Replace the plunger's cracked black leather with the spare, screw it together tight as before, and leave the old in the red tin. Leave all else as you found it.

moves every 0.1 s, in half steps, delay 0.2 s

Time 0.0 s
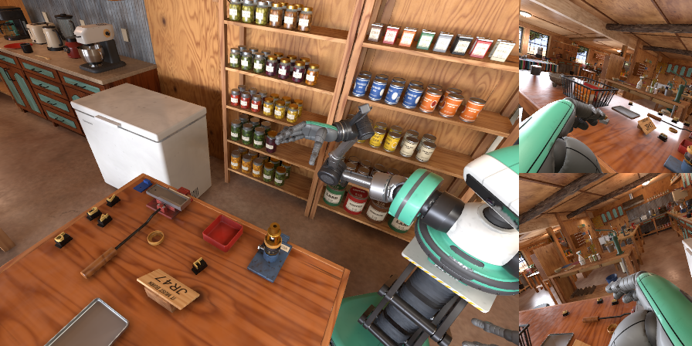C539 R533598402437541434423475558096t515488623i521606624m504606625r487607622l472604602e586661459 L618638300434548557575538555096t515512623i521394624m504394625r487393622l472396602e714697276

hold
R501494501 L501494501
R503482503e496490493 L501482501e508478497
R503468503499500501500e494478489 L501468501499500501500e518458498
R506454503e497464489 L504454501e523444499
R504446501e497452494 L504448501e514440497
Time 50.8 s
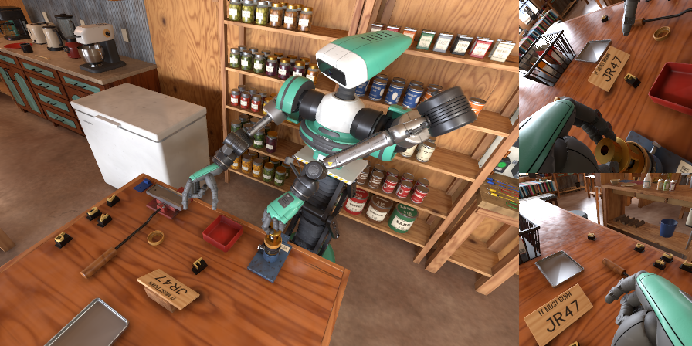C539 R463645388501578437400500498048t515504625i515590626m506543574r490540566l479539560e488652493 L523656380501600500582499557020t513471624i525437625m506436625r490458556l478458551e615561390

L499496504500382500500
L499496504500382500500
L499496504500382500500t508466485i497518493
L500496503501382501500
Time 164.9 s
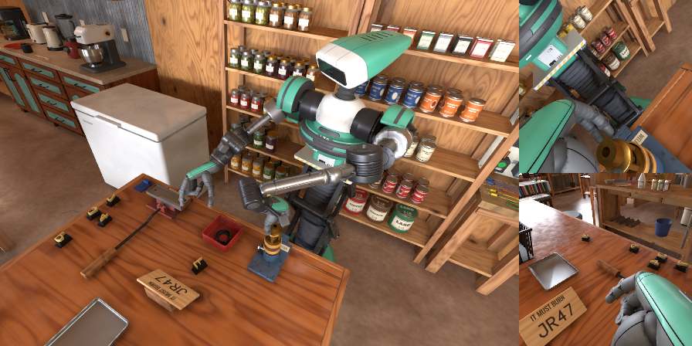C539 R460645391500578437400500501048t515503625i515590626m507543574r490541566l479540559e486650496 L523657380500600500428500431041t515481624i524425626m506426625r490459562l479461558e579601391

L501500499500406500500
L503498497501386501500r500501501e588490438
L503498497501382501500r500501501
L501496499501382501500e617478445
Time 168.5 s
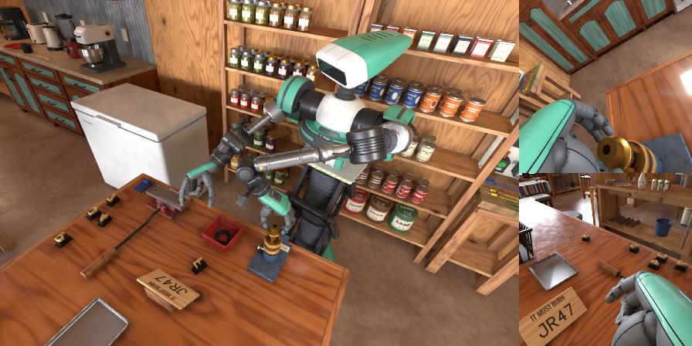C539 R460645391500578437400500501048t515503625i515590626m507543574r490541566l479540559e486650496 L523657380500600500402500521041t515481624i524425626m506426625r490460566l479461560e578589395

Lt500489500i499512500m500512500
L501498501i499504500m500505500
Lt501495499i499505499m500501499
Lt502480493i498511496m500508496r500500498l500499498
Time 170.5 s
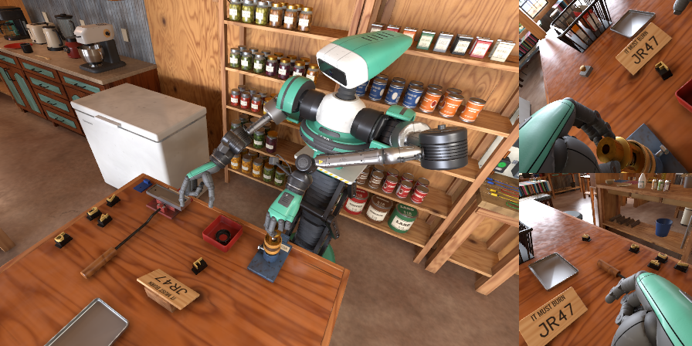C539 R460645391500578438400500501048t515503625i515590626m507543574r490541566l479540559e486650496 L523657379501600500569499573020t515471624i523435626m506437625r490459557l478459551e616578380

L499496504501582501500
L497498503501578501500e522544485
L499498504501578501500e518576478
L499498504501578499500t503468486i498521492r500499500e505598477
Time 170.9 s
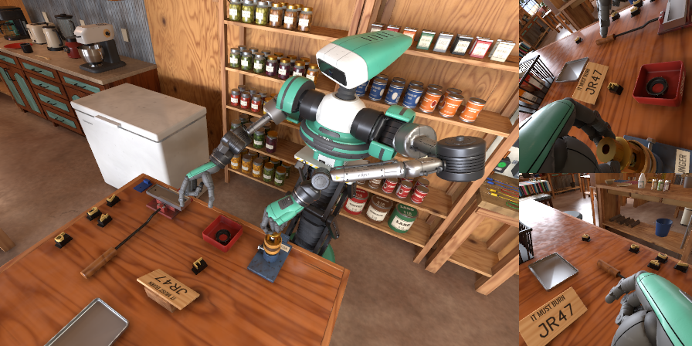C539 R460645391500578438400500501048t515503625i515590626m507543574r490541566l479540559e486650496 L523657379500600499598500518020t514471624i523435626m506437625r490458556l478458551e627583376

L500500503501588499500e485608484
L502500504501594499500t504468487i497520493
L503500506503592500500
L503500506501582499500
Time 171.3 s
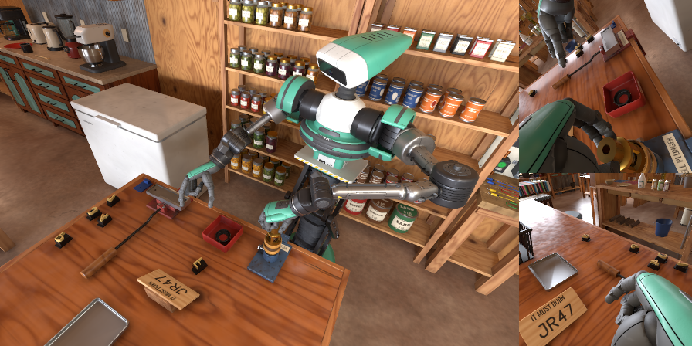C539 R460645391500578438400500501048t515503625i515590626m507543574r490541566l479540559e486650496 L523657379500600499592500461020t514471624i525436626m506437625r490457556l478458551e628600372

L503500506501574499500
L503500506500568497500
L504500504501548499500
hold
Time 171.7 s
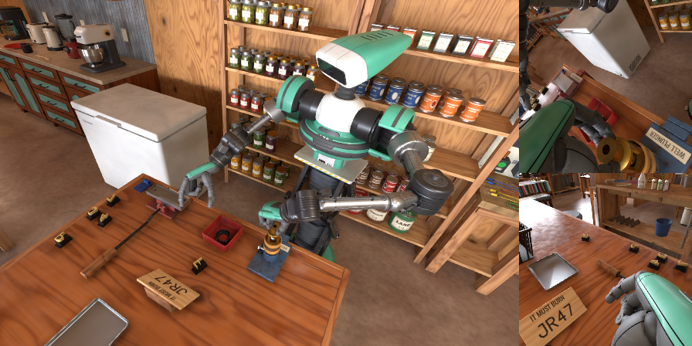C539 R460645391500578438400500501048t515503625i515590626m507543574r490541566l479540559e486650496 L522657380499600500557500418020t514471624i524436626m506437625r490457556l478458551e617608373

hold
Lm499514494
L504500504
L504500504500506497500
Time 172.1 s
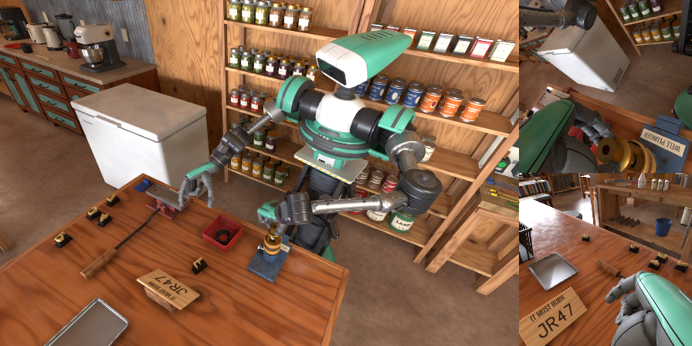C539 R460645391500578438400500501048t515503625i515590626m507543574r490541566l479540559e486650496 L522657380499600500544501410020t514471624i523436626m506437625r490457556l478458551e611609374

L504500504499518499500
L504500504499528499500e475494506
L504500504500534497500
L504500504500534497500
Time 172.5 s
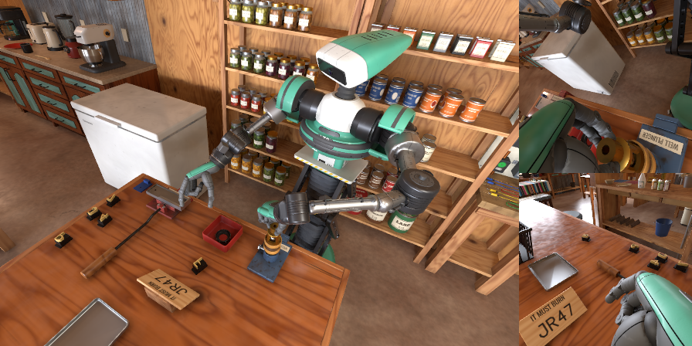C539 R460645391500578438400500501048t515503625i515590626m507543574r490541566l479540559e486650496 L522657380499600500537500407020t514471624i523436626m504438625r490457556l478458551e610610375

L504500504500534497500
L504500504499534499500
L504500504499534499500
L504500504500534497500t503469488i498519493m501512494
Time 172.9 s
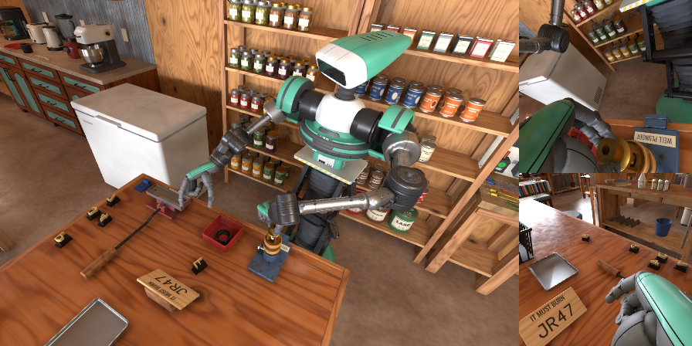C539 R460645391500578438400500501048t515503625i515590626m507543574r490541566l479540559e486650496 L522657380499600500514500401020t514472624i523436626m504438625r490457556l478458551e603609377

L506500503500534497500
L506500503500536497500
L507500504499536499500e468490517
L507500504499534499500
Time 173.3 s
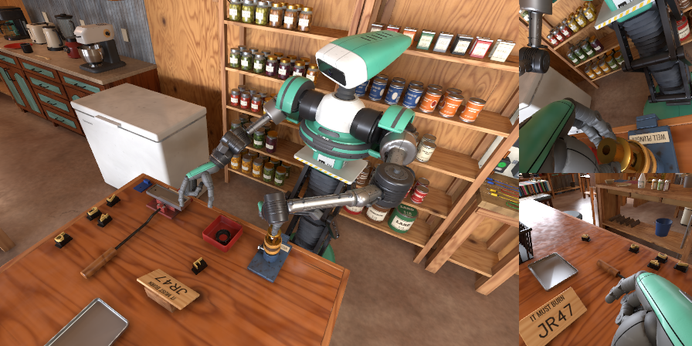C539 R460645391500578438400500501048t515503625i515590626m507543574r490541566l479540559e486650496 L522657380499600501490500400020t515472624i524436626m505438625r490457556l478458551e596609380

L507500504499534499500
L507500501500528497500
L507500501500516497500
Lt500468487m500510495
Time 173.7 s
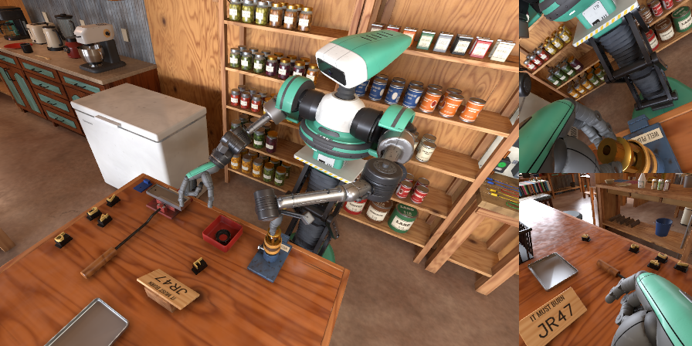C539 R460645391500578438400500501048t515503625i515590626m507543574r490541566l479540559e486650496 L522657380499600501467500406019t516472625i524437626m505439624r490457556l478458551e589608383

L507500501499502499500
hold
Lt499474491i498514495m500508497
Lt499490498i499506499m500503499
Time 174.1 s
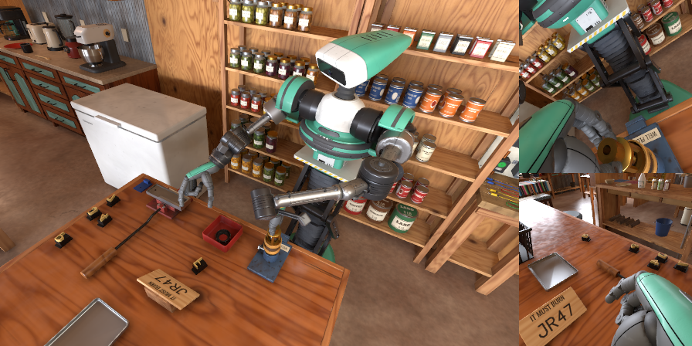C539 R460645391500578438400500501048t515503625i515590626m507543574r490541566l479540559e486650496 L522657380499600501463500407019t517472625i524437626m505440624r490457556l478458551e587608384

Lt500501500i500499500m500499500
Lt500501500
Lt501500500i500498500m500498500
Lt501500500i500497500m500498500
Lt501502499i500494500m500494500r500500501l500500501
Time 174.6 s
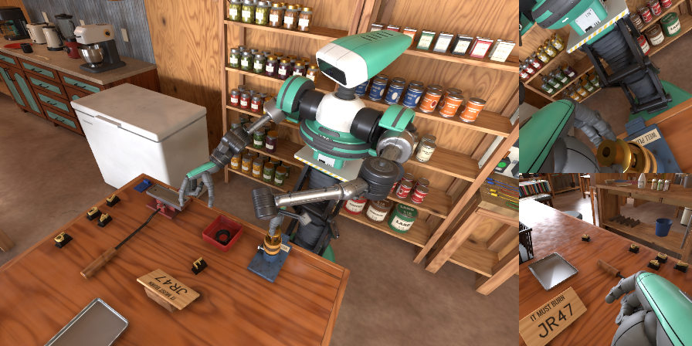C539 R460645391500578437400500501048t515503625i515590626m507543574r490541566l479540559e486650496 L523657380499600501463500407024t516476625i524436626m505438625r490457556l478458551e588608384

Lt500507499i500490499m500489500r500503503l500502504
Lt500513499i500487500m501484501r500502506l500501503
Lt499513500i500486500m501484501r500501504l500501504
Lt499508500r500500503l500500503
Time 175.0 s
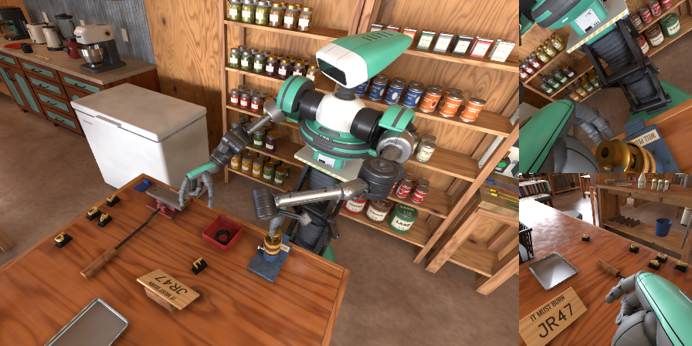C539 R460645391500578437400500501048t515503625i515590626m507543574r490541566l479540559e486650496 L523657380500600500463500407038t516481624i524427625m505429625r490459558l478459553e588608384

Lr500500502l500500503
Lr500500502l501502503
Lr500500502l501501503
Lr500500502l501501502
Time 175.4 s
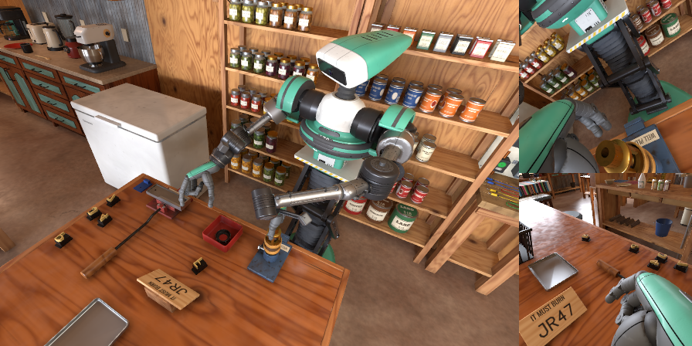C539 R460645391500578437400500501048t515503625i515590626m507543574r490541566l479540559e486650496 L523657380500600500463500407060t515491624i524416626m506416626r490459562l478459557e588608384

Lt500499500r500500502
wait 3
L501492501
L501484501
L501470499
L501460499500496500500
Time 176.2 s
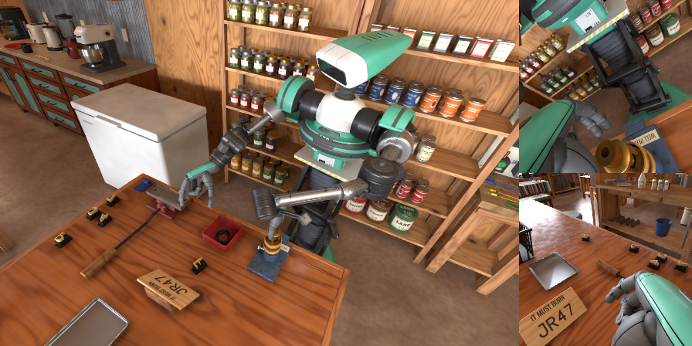C539 R460645391500578437400500501048t515503625i515590626m507543574r490541566l479540559e486650496 L523657380500600500463500407060t515491624i524416626m506416626r490459565l479461559e588608384

L504452493500484500500
L509452487501470499500
L516460477504448498500e553484473
L522468468507430501500e572490461
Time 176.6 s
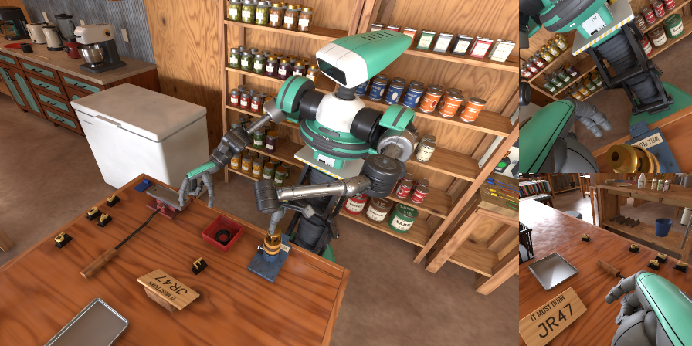C539 R460645391500578437400500501048t515503625i515590626m507543574r490541566l479540559e486650496 L523649380500600500467500406060t515491624i524416626m506416626r490459565l479461559e589605384

L527474459511416502500e598500457
L530474457516410504500e610506461
L531480455520408508500e623514468
L531478458522408512500e634514477
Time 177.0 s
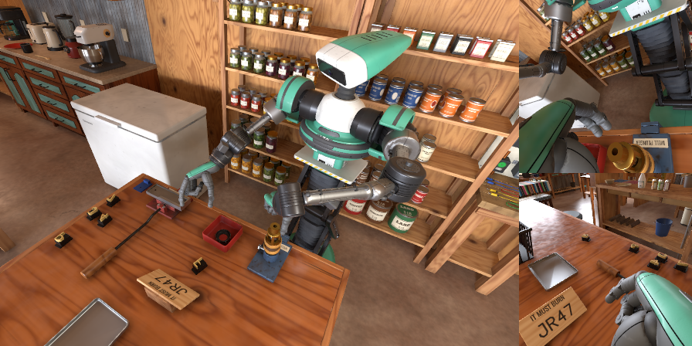C539 R460645391500578437400500501048t515503625i515590626m507543574r490541566l479540559e486650496 L526643375500600503503503400060t515491624i524416626m506416626r490459565l479461559e602603377

L533478459522410518500e641518490
L533480459522410523500e643516502
L534480461519412532500e648514518
L536484465517414535500
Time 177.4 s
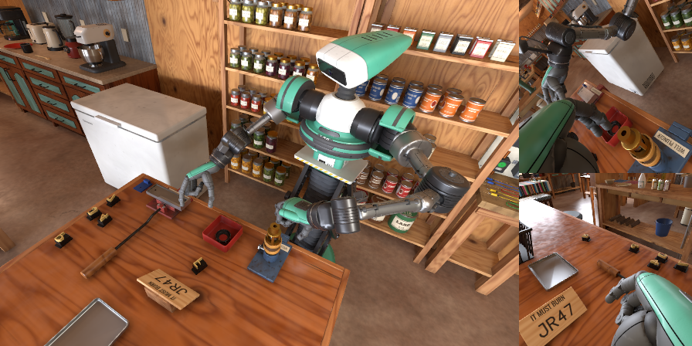C539 R460645391500578437400500501048t515503625i515590626m507543574r490541566l479540559e486650496 L532638367489599513561517423060t515491624i524416626m506416626r490459565l479461559e628606372

L532484469513422536500
L526484472508432535500
L518490481504448528500
L511492488502466521500
